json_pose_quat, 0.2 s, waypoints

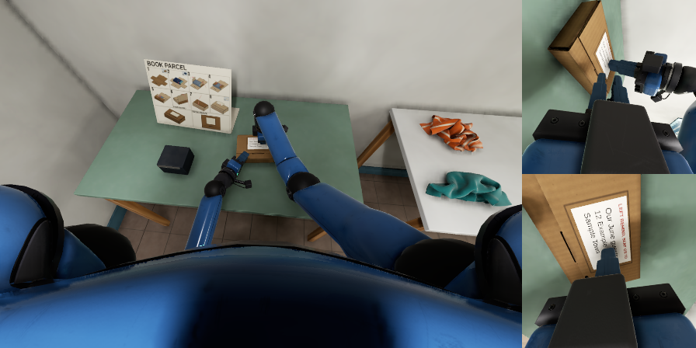R 640 14 65, 15 1 -99, 99 5 15, 0. L 531 91 98, 87 -37 -33, 19 -36 91, 13. Base. Camera 94 2 778, 46 2 -89, 4 -100 0
{"right": {"position": [0.640, 0.014, 0.065], "rotation": [0.052, 0.686, 0.723, 0.056], "gripper": 0.000}, "left": {"position": [0.531, 0.091, 0.098], "rotation": [0.439, 0.732, 0.357, 0.380], "gripper": 0.013}, "base": [0.000, 0.000, 0.000]}

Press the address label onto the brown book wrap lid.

{"right": {"position": [0.640, 0.036, 0.060], "rotation": [0.052, 0.686, 0.724, 0.056]}, "left": {"position": [0.497, 0.102, 0.128], "gripper": 0.053}}
